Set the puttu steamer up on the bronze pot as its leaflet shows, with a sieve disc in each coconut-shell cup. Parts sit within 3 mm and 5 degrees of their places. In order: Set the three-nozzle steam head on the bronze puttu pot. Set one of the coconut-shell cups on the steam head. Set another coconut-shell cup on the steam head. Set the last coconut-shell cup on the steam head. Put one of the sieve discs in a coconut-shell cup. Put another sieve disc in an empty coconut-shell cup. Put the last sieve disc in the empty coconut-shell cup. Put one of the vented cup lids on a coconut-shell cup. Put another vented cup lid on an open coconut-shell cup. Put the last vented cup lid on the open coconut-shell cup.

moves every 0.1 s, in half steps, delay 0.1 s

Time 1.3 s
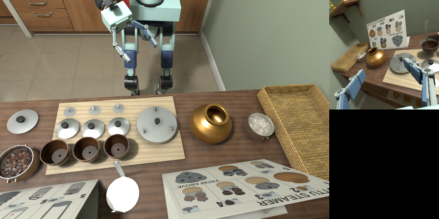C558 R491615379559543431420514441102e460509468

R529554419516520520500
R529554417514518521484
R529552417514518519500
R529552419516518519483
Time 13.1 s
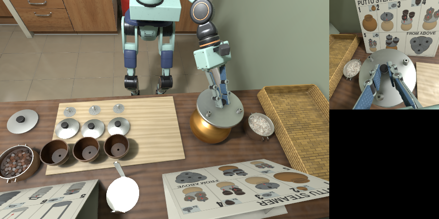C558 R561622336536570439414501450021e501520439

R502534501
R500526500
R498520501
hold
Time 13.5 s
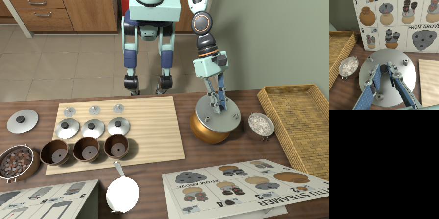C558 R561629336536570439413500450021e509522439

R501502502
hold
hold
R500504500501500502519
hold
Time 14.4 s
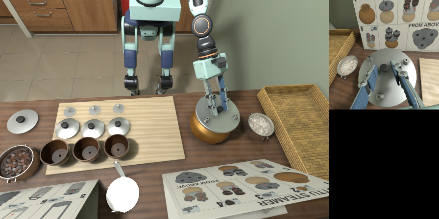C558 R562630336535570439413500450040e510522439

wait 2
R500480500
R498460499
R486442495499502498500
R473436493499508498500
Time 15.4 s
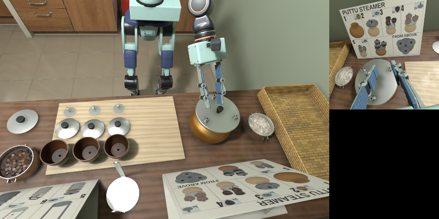C558 R546613331523570432405500468043e499515445

R403482471498538499500e523492516
R405494472500538500513e529500507
R407508472500538500500e534508497
R407520472498538501514e538516487
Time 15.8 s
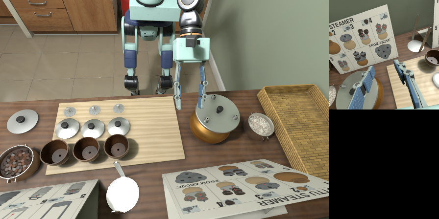C558 R525611325503570428400501496062e504515447

R405534472499536502500e544524478
R405544472499536502510e543534469
R407552472498538501500
R410556473498536501506
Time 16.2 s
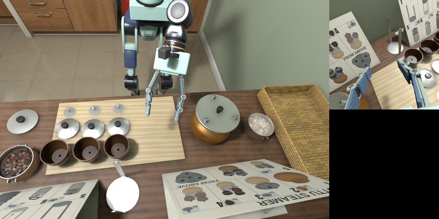C558 R504620319483569430403501524077e511522440

R410556473499536502500
R410556475499536502507
R419552479498534501500
R429546482498530501514
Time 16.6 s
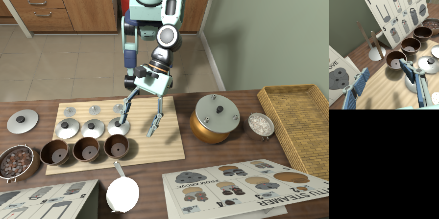C558 R485632314465569436413500549089e514533430

R448534485498522501500
R466522491498514501500
R484510496
R496502499501502502500
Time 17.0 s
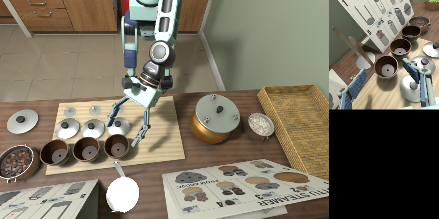C558 R477637311458568440419501558102e513540425

hold
hold
R496512493
R490526486
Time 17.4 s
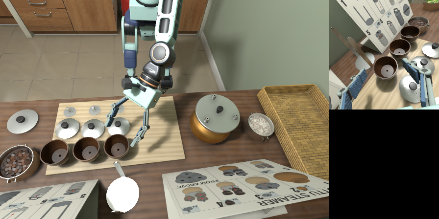C558 R476638311457568440419500559102e513541424

R486538481
R486540479
R487538483
R490532486
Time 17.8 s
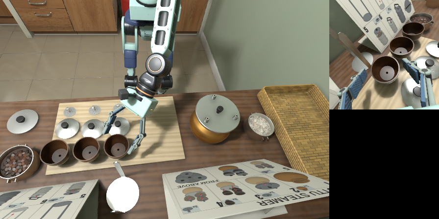C558 R473646307457568441419500559102e511548420

R493528490
R496522495
R499514496
hold
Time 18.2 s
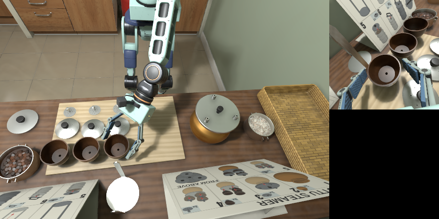C558 R472651305457568441419500559102e511553418

hold
R499500502500498500472
hold
R500500500
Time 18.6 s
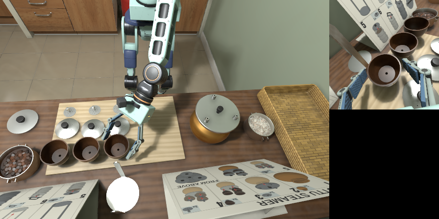C558 R472651305457568440419500558096e511552418

hold
R500500500
hold
hold
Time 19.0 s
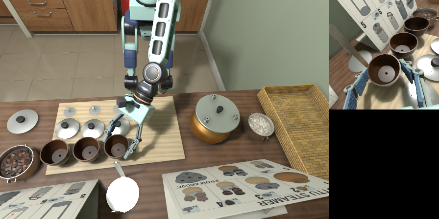C558 R472651305457568440419500558085e511552418

hold
R500482500
R502460499
R513438503500496500500
R531430508500488500500
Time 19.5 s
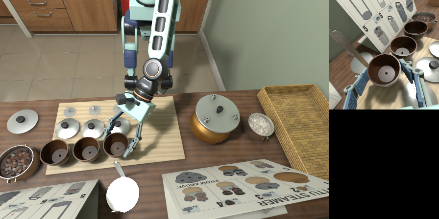C558 R473644305458568440418500557085e509547420

R558430513500480500500
R578432518500472500500e515436546
R584434518500468500500
R584434518500468500500
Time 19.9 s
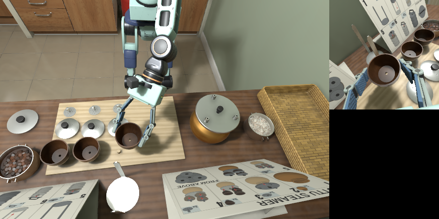C558 R488629309471567432408500540085e511533429

R584436520500470500500
R586436520502468499500
R586434520502468499500
R582432519500468500500
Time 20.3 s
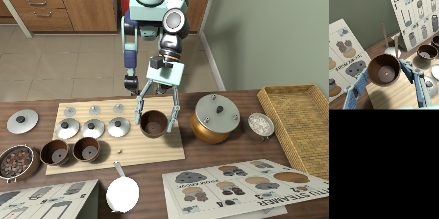C558 R507615313487568427402500517085e506522439

R587438522500466500500
R591444520502466499500
R595456521502466499500
R601466522499466498500
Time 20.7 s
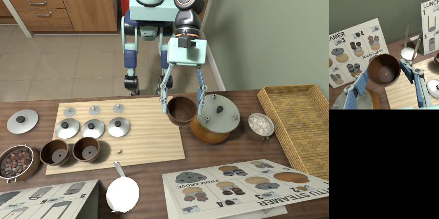C558 R527602318505568427400499492085e498516444

R604478523499466498500
R606488522502466499500
R606496523501468498500
R603500521499468498500
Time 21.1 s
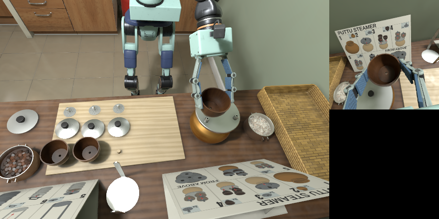C558 R550599323524568431405500468085e494517442

R595502521499470498500
R582500519500474500500
R560500513500482500500
R540500510499488498500
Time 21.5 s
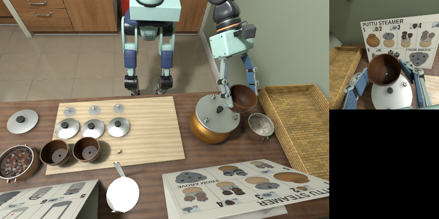C558 R568599327536568436413499450085e493521438

R520500505499494498500
hold
hold
hold
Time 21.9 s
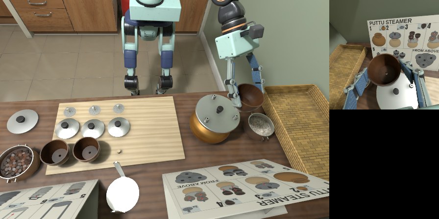C558 R571599328538568437415500448085e493522437

hold
R511512503500498500500
R523526508
R529544508
R527554509e547506497
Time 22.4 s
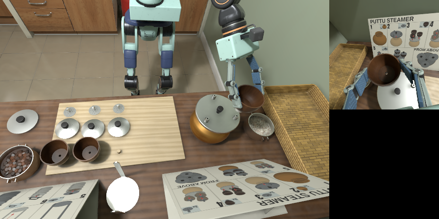C558 R574603329539568437415500447085e497523436

R516554506e541508497
R507546502e530508496
R501540502e521508494
R500534500e520508497
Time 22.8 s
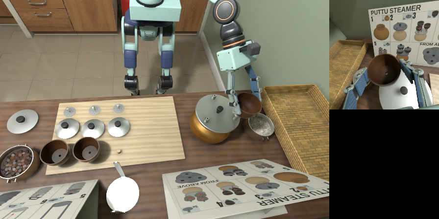C558 R577614330539568437415500447085e504525435

R500526500e516506498
R500518500e512504499
R501508502e506502500
Re502500501
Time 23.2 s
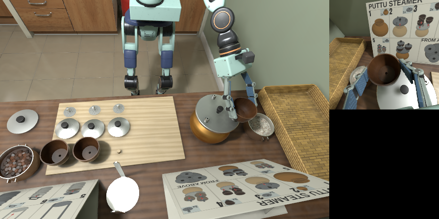C558 R577620330539568437415500447085e507526435

hold
hold
R500500500500500500517
hold
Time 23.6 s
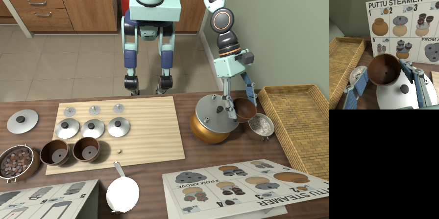C558 R577620330539568437415500447085e507526435

hold
hold
hold
hold
R498482501
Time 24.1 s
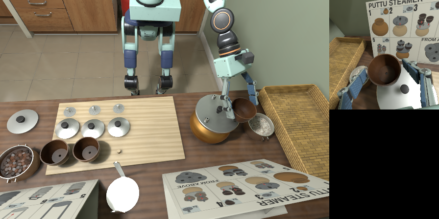C558 R577620330539568437415500447102e507526435

R496464499
R482452497500504500500
R467456493500508500500
R439472488500518500500
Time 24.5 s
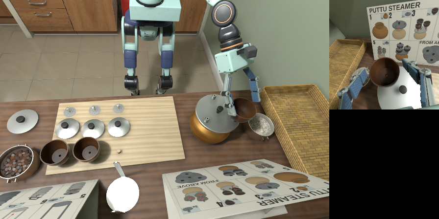C558 R574612329537568436414500449102e501523437

R413490485500526500500
R402498482500528500500e516476529
R397500481500528500500
R395502479500528500500
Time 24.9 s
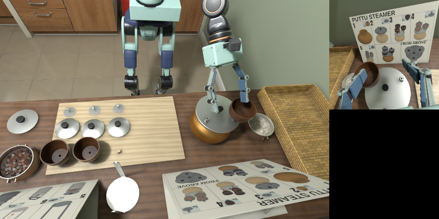C558 R555610326525567431406500466102e503517442

R397502481501528502500
R395506481501530502500
R395512481500530500500
R397518481500530500500
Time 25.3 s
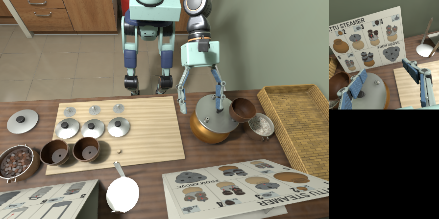C558 R532611322510568427401500487102e505517444

R400524482501528502500
R400528482501528502500
R402530482498526501500
R402534482498526501500
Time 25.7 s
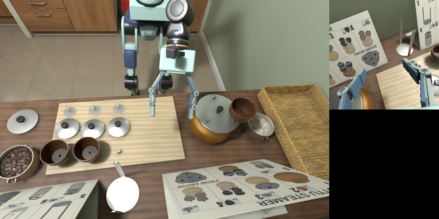C558 R510616318494568427400500508102e508520441

R402536484501528502500
R402536482501530502500
R402534482500530500500e511540466
R404534483500528500500e505542465
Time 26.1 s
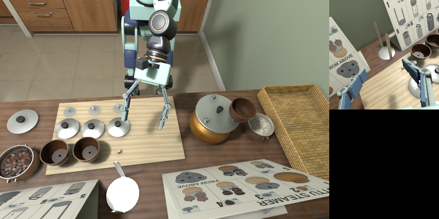C558 R489624314479568430404500528102e510527434

R402536484499528502500e496544462
R400536484499528502500e487544460
R405534485500528500500e481546462
R415530486500526500500e480544466
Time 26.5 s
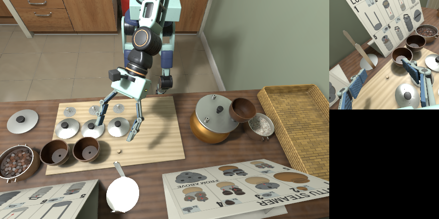C558 R467632310465568436412500548102e506537426

R426528487500522500500
R448520492498514501500
R466512497498508501500
R485504498
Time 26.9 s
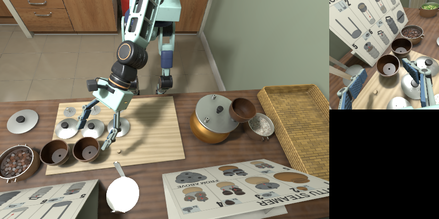C558 R453637308456568441420500560102e502543421

R494502500500502500500
hold
hold
R496510493
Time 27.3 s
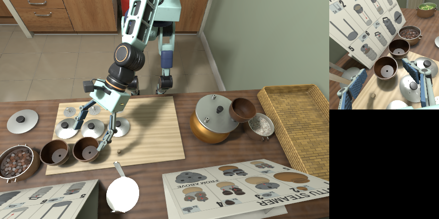C558 R452637308455568442421500561102e502544420

R492524486
R486536481
R486540481501502502500
R487538485
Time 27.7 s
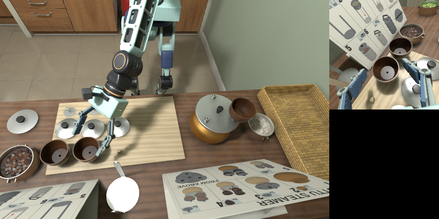C558 R449644304454568442421499562102e500551417

R492534488
R493526491
R496522493
R497514497
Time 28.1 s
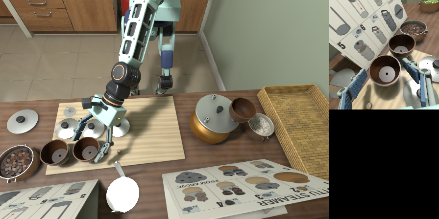C558 R448650302454568442421499562102e499557414

hold
hold
R500500500500500500472
hold
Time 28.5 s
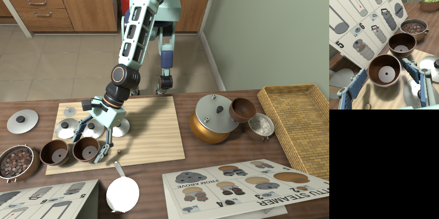C558 R447651302454567442421499562102e499557414

hold
hold
hold
hold
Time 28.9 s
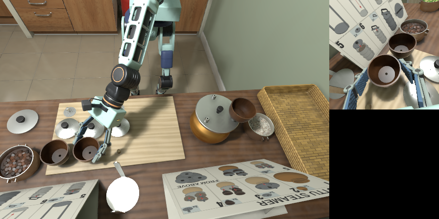C558 R447651302454567442421499562085e499557414

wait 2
R500482500
R502462501500498500500
R513442503500494500500
R527436507500488500500
